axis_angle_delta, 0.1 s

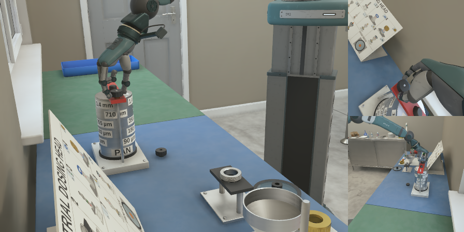R 749 -352 226, 0 0 -100, 88 -47 0, 20, tips 9 22 125, 21 71 125, 7 44 71. Base. Camera 1553 210 494, -85 -42 -33, -43 90 -4

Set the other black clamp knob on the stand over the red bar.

position: 0.0 0.0 0.1; gripper: 2.4; thumb: 0.6 -0.4 0.0; index: -0.4 0.4 0.1; middle: 0.0 -0.1 0.3
base: 0.0 0.0 0.0
